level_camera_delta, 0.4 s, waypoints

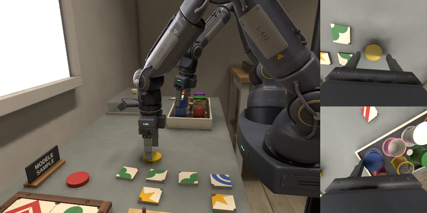R 86 258 918, -16 98 11, 56 0 83, 59. L -35 330 628, 0 100 0, 20 0 98, 77. Base. Camera 366, -1 29 96, 100 3 0

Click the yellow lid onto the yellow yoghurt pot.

R497508502498500496497 L500523501500500500478 B500500500
